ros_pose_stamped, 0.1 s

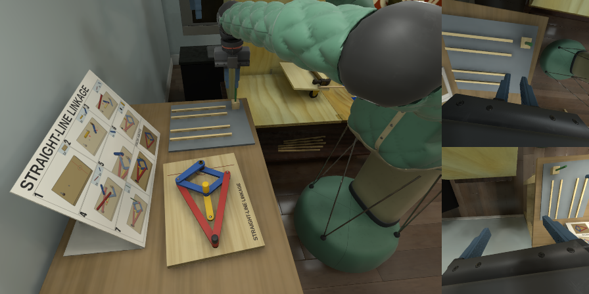R 685 -511 321, 0 0 -100, 0 100 0, 110. L 623 -234 155, -1 2 -100, -96 27 2, 21. Camera 845 466 576, -17 -69 -71, -97 26 -1
right_pose: {position: {x: 0.6848, y: -0.5106, z: 0.3210}, orientation: {x: 0.000, y: -1.000, z: -0.001, w: 0.001}}
right_gripper: {position: 0.1100}
left_pose: {position: {x: 0.6232, y: -0.2338, z: 0.1554}, orientation: {x: -0.605, y: 0.796, z: 0.012, w: 0.003}}
left_gripper: {position: 0.0215}

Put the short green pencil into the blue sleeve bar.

right_pose: {position: {x: 0.6847, y: -0.5107, z: 0.3209}, orientation: {x: 0.000, y: -1.000, z: -0.001, w: 0.001}}
left_pose: {position: {x: 0.5980, y: -0.2822, z: 0.1499}, orientation: {x: -0.609, y: 0.793, z: 0.008, w: 0.003}}
